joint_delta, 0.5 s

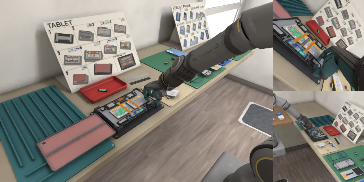R joints 15 7 0 128 42 11 -51, 464 -68 880, 0 0 -100, 100 -4 0, 5, tips 16 26 91, 16 50 92, 6 38 53. Torso joints 492. Base. Camera 127 355 1303, 58 -58 -57, -69 -72 4

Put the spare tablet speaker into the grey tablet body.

R557517547496592509368495t501511495i501491495m500500500 B500500500
